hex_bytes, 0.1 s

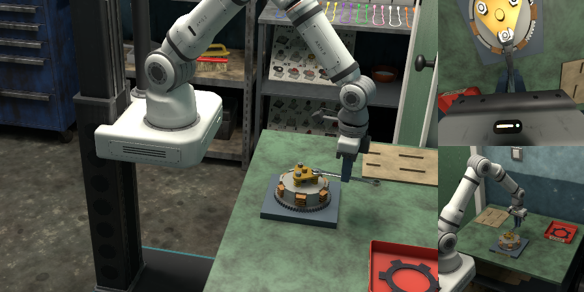R 321 784 1254, 0 100 1, 36 -1 93, 13. Base. Camera 890, 0 49 87, 100 -1 0

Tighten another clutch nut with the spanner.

80578D8018007FD979FFF800800800
